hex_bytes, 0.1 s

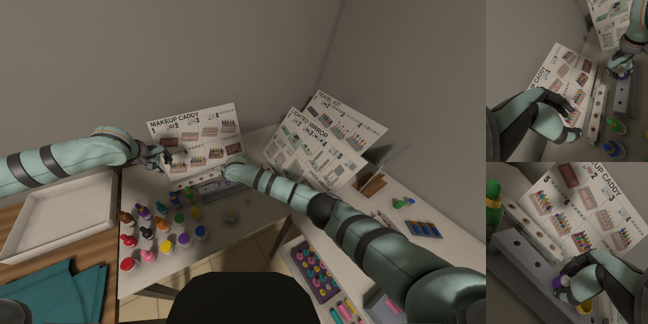R -71 593 437, 0 100 1, -39 -1 92, 21, tips 13 22 104, 20 56 105, 6 56 105. L -268 420 366, 0 100 0, -18 0 -98, 29, tips 13 -18 105, 20 -60 106, 5 -60 105. Base. Head 0 45. Camera 673, 0 74 68, 100 0 0

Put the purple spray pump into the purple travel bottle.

80080074A800800800EB5800800800800800800800800800800800800800800800A23800800800800800800800800800800800800800800
